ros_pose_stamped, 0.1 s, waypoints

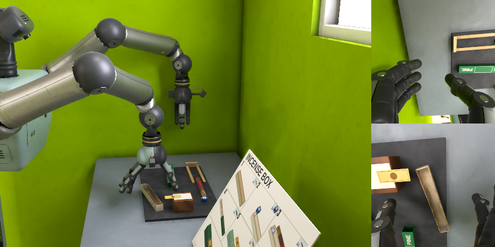R 496 -41 66, -1 -1 -100, -99 -16 1, 126, tips 0 -74 146, 23 97 134, 0 74 147, -23 97 134. L 583 342 171, 0 0 -100, 0 -100 0, 39, tips 0 29 145, 23 -28 147, 0 -28 147, -23 -28 147. Base. Camera 613 -1276 637, -1 96 -28, 100 1 0
right_pose: {position: {x: 0.4957, y: -0.0406, z: 0.0656}, orientation: {x: 0.762, y: -0.648, z: 0.001, w: 0.005}}
right_gripper: {position: 0.1261}
right_thumb: {thumb_x: 0.0000, thumb_y: -0.0737, thumb_z: 0.1460}
right_index: {index_x: 0.0230, index_y: 0.0970, index_z: 0.1337}
right_middle: {middle_x: 0.0000, middle_y: 0.0737, middle_z: 0.1471}
right_ring: {ring_x: -0.0230, ring_y: 0.0972, ring_z: 0.1338}
left_pose: {position: {x: 0.5833, y: 0.3421, z: 0.1714}, orientation: {x: 1.000, y: 0.000, z: -0.001, w: 0.000}}
left_gripper: {position: 0.0392}
left_thumb: {thumb_x: 0.0000, thumb_y: 0.0294, thumb_z: 0.1450}
left_index: {index_x: 0.0230, index_y: -0.0276, index_z: 0.1468}
left_middle: {middle_x: 0.0000, middle_y: -0.0276, middle_z: 0.1468}
left_ring: {ring_x: -0.0230, ring_y: -0.0276, ring_z: 0.1468}
base: {forward: 0.0000, left: 0.0000, turn_left: 0.000}

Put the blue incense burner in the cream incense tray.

right_pose: {position: {x: 0.5011, y: -0.0395, z: 0.0694}, orientation: {x: 0.750, y: -0.661, z: 0.001, w: 0.006}}
right_thumb: {thumb_x: 0.0000, thumb_y: -0.0711, thumb_z: 0.1446}
right_index: {index_x: 0.0230, index_y: 0.1028, index_z: 0.1289}
right_middle: {middle_x: 0.0000, middle_y: 0.0696, middle_z: 0.1461}
right_ring: {ring_x: -0.0230, ring_y: 0.1028, ring_z: 0.1290}
left_pose: {position: {x: 0.5832, y: 0.3419, z: 0.1715}, orientation: {x: 1.000, y: 0.000, z: 0.000, w: 0.000}}
left_index: {index_x: 0.0230, index_y: -0.0277, index_z: 0.1467}
left_middle: {middle_x: 0.0000, middle_y: -0.0277, middle_z: 0.1467}
left_ring: {ring_x: -0.0230, ring_y: -0.0277, ring_z: 0.1467}
